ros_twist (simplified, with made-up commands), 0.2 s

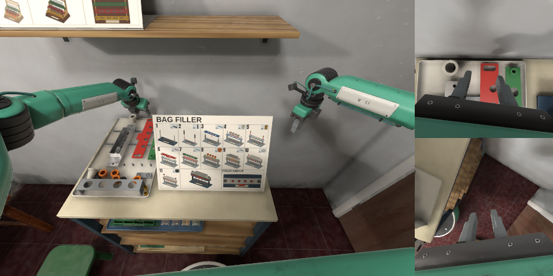R 616 -418 158, 1 0 -100, 53 -85 0, 27. L 860 269 96, 46 -4 -89, -24 -97 -8, 48. Base. Camera 137 -7 628, 69 -6 -72, -8 -100 0

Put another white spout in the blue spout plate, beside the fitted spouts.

right_twist: {linear: {x: 0.000, y: 0.000, z: 0.000}, angular: {x: 0.00, y: 0.00, z: 0.00}}
right_gripper: {position: 0.027}
left_twist: {linear: {x: 0.089, y: 0.199, z: -0.047}, angular: {x: -0.26, y: -0.28, z: 0.36}}
left_gripper: {position: 0.048}
cmd_vel: {linear: {x: 0.000, y: 0.000}, angular: {z: 0.00}}
